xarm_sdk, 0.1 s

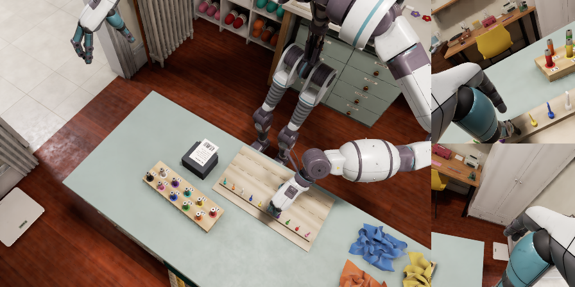R 750 -292 586, 0 0 -100, 98 -20 0, 119, tips 21 -13 152, 30 130 154, 6 130 155. L 608 333 113, 9 -11 -99, -98 -16 -7, 8, tips 22 -38 154, 24 -78 155, 9 -55 93. Base. Camera 1027 414 1242, -35 -33 -87, -70 72 1
right.set_servo_cartesian([749.8, -291.6, 586.4, -179.7, -0.1, 78.4])
right.set_gripper_position(850)
right.move_thumb(21.4, -13.5, 151.9)
right.move_index(29.9, 129.6, 153.6)
right.move_middle(5.8, 130.3, 154.5)
left.set_servo_cartesian([607.7, 332.8, 113.0, -176.1, -7.0, -81.0])
left.set_gripper_position(59)
left.move_thumb(21.6, -37.7, 153.6)
left.move_index(23.6, -77.9, 154.7)
left.move_middle(8.7, -54.6, 92.7)
base.move(0.0, 0.0, 0.0)

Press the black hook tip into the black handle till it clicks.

right.set_servo_cartesian([749.9, -291.5, 586.0, -179.7, -0.1, 78.4])
right.move_thumb(21.3, -13.4, 152.0)
right.move_middle(5.7, 130.2, 154.5)
left.set_servo_cartesian([606.7, 332.7, 86.0, -176.2, -7.1, -81.0])
left.move_thumb(21.6, -37.2, 153.0)
left.move_index(23.6, -78.3, 155.3)
left.move_middle(8.7, -54.6, 92.8)
